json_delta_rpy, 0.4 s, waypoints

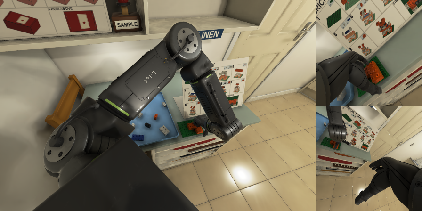R 351 -241 295, 0 0 -100, 92 39 0, 81, tips 13 -10 103, 18 89 104, 3 90 105, -11 90 102, -24 88 86. L 464 81 49, 1 0 -100, -57 -82 0, 49, tips 13 2 104, 13 -81 105, 5 -36 60, -8 -33 52, -18 -34 46. Base. Head 43 49. Camera 110 52 540, 48 45 -75, 68 -73 0

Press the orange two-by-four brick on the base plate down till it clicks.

{"right": {"position": {"x": -0.1, "y": -0.8, "z": -0.3}, "thumb": {"thumb_x": 0.0, "thumb_y": 0.1, "thumb_z": 0.0}}, "left": {"position": {"x": -14.9, "y": -20.3, "z": -10.3}, "rotation": {"roll": 0.0, "pitch": 0.1, "yaw": 0.0}, "grip": 0.61, "thumb": {"thumb_x": 0.1, "thumb_y": 0.5, "thumb_z": 0.0}, "index": {"index_x": 0.1, "index_y": -0.2, "index_z": 0.0}, "middle": {"middle_x": 0.0, "middle_y": -0.4, "middle_z": 2.5}, "ring": {"ring_x": 0.0, "ring_y": -0.5, "ring_z": 3.4}, "little": {"little_x": 0.1, "little_y": 0.3, "little_z": 1.1}}, "base": {"forward": 0.1, "left": 0.0, "turn_left": 0.0}, "head": {"pan": -0.1, "tilt": 0.0}}
